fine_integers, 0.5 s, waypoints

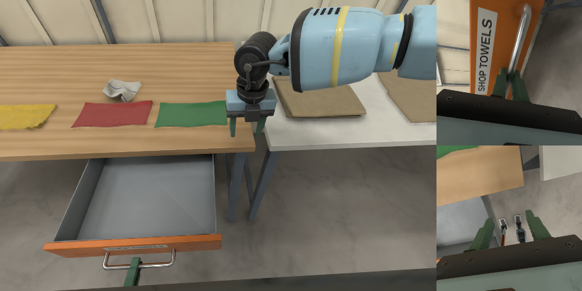R 553 -98 932, 1 -1 -100, 0 -100 1, 60. L 285 208 719, 97 1 -25, -25 0 -97, 12. Base. Head -3 50. Camera 183 -4 1325, 64 -3 -77, -5 -100 0
55290,-9771,93182,31354,46,108,6022,28472,20756,71911,-13919,13879,-10731,1167,0,0,0,-500,8807

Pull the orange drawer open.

55267,-9754,93199,31350,45,113,6022,26800,20806,71719,-13886,14009,-10685,0,1,2,0,-500,8817
